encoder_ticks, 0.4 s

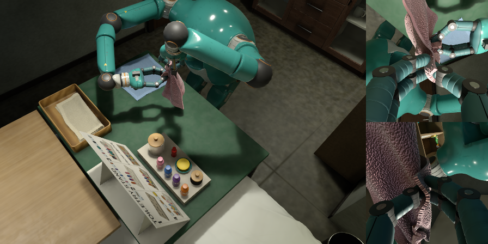R joints 121 35 -93 67 8 94 -3, 400 84 223, -87 49 -5, -49 -85 20, 0, tips 0 -8 146, 12 4 148, -12 5 147. L joints 144 76 -77 90 -36 104 17, 420 154 352, -28 -36 -89, 74 -68 4, 0, tips 0 9 146, 12 -4 146, -12 -4 147. Torso joints 356. Base. Camera 942 719 1057, -43 -40 -81, -73 68 5
3424,2450,984,2810,2142,3114,2019,0,0,-8,146,12,4,148,-12,5,147,3682,2909,1172,3074,1641,3233,2246,0,0,9,146,12,-4,146,-12,-4,147,356,0,0,2048

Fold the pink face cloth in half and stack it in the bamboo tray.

3428,2463,983,2827,2140,3098,2021,0,0,16,134,12,-15,138,-12,-15,138,3683,2911,1171,3075,1640,3229,2253,0,0,-14,133,12,13,138,-12,15,137,356,0,0,2048
